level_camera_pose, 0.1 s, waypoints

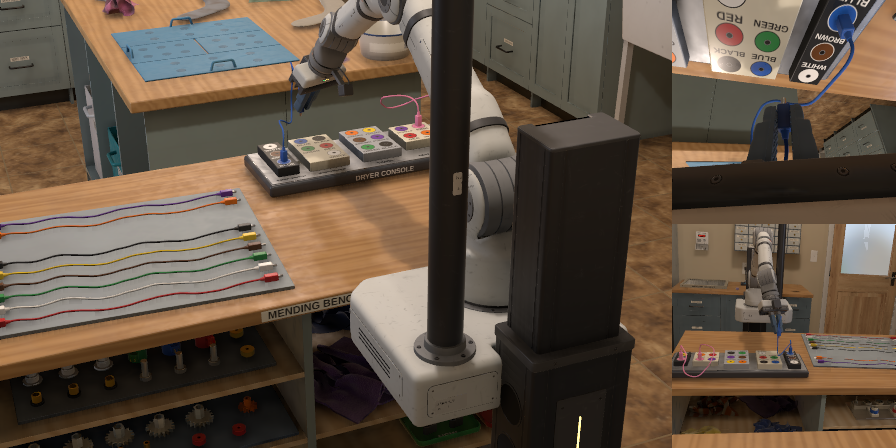R -91 771 2182, -37 82 42, -75 0 -66, 11. Base. Camera 937, -1 44 90, 100 2 0
R477693795463582542425500434011 B500500500

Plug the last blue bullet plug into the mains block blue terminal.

R477693795463583542424500435000
